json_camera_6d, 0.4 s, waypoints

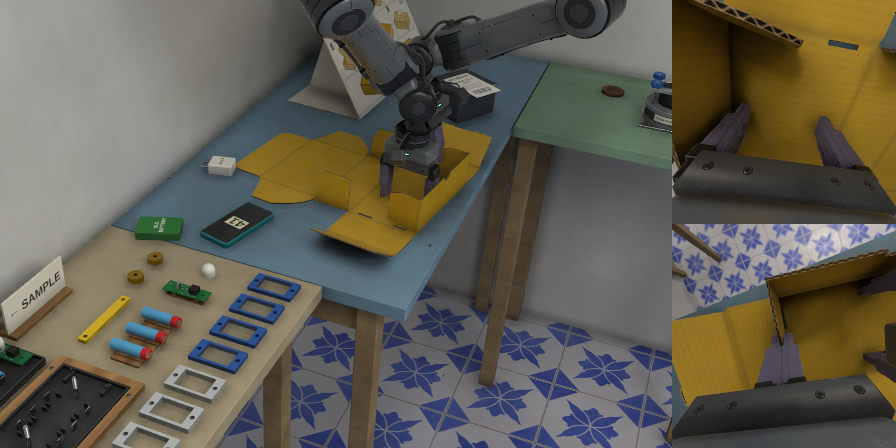R 207 -141 1813, 21 89 40, -54 45 -72, 3. L 140 -53 1740, -4 84 55, -84 -32 43, 85. Base. Camera 913, 4 -84 -54
{"right": {"position": [0.207, -0.141, 1.813], "rotation": [0.816, 0.062, -0.574, -0.537, 0.446, -0.716], "gripper": 0.003}, "left": {"position": [0.140, -0.053, 1.740], "rotation": [-0.536, 0.443, -0.718, -0.843, -0.320, 0.432], "gripper": 0.085}, "base": [0.000, 0.000, 0.000]}

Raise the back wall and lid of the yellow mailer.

{"right": {"position": [0.212, -0.134, 1.812], "rotation": [0.815, 0.061, -0.577, -0.539, 0.446, -0.715], "gripper": 0.032}, "left": {"position": [0.140, -0.044, 1.740], "rotation": [-0.550, 0.437, -0.712, -0.835, -0.327, 0.443], "gripper": 0.086}, "base": [0.000, 0.000, 0.000]}
